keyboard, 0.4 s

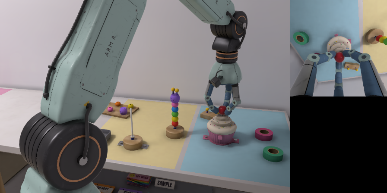R 221 368 794, 0 100 1, -49 0 87, 22, tips 0 -17 146, 18 10 146, -17 10 146. Base. Camera 475, -1 37 93, 100 4 0

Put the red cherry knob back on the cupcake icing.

> a1 e39 x15
